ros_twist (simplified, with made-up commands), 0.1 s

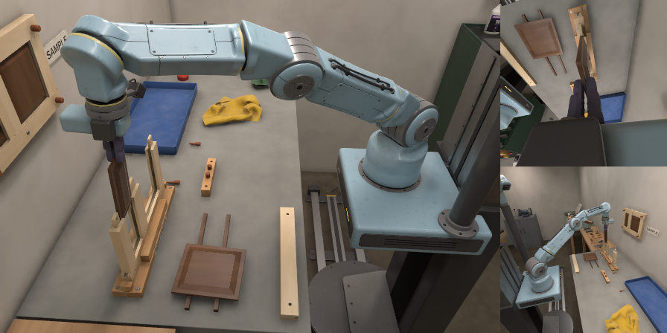R 669 301 315, 5 1 -100, 100 0 5, 4. Base. Camera 408 843 745, 3 -77 -63, -100 -6 2

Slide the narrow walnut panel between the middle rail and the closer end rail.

twist: {linear: {x: 0.013, y: 0.002, z: -0.069}, angular: {x: 0.01, y: 0.08, z: 0.00}}
gripper: {position: 0.000}
cmd_vel: {linear: {x: 0.000, y: 0.000}, angular: {z: 0.00}}
